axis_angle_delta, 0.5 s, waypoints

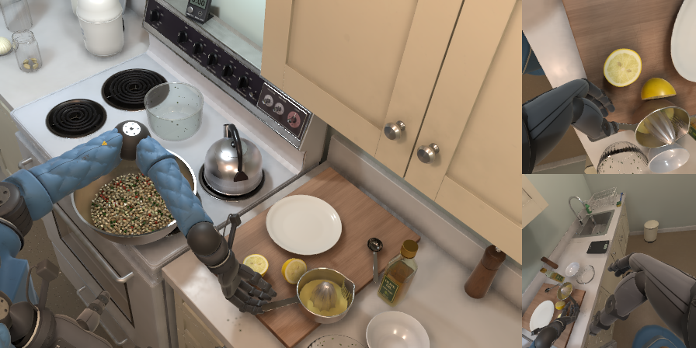R 387 -55 419, 36 70 -62, 68 -65 -34, 96, tips 17 -13 122, 29 106 124, 6 107 125, -18 107 121. L 615 244 63, 90 -29 -32, 31 -10 95, 20, tips 17 -29 123, 25 -65 124, 6 -65 125, -14 -65 121. Camera 569 -510 1272, 1 68 -73, 100 5 6

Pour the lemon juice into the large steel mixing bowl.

right position: 0.0 0.0 0.0; rotation: 0.36 -0.74 0.57 0.1
left position: 3.0 -1.0 0.0; gripper: 2.0; thumb: 0.0 0.0 0.0; index: 0.0 0.0 0.0; middle: 0.0 0.0 0.0; ring: 0.0 0.0 0.0
